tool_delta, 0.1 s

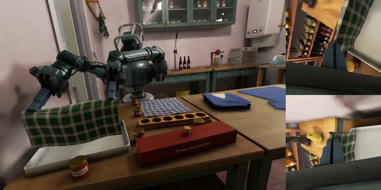R -323 110 357, -19 63 -75, -34 68 65, 2. L -114 112 412, 2 59 -81, -24 79 56, 2. Base. Camera 1105, -2 26 97, 100 8 0

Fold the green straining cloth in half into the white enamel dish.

R501501499500501500498 L498500498500499500502 B502499501
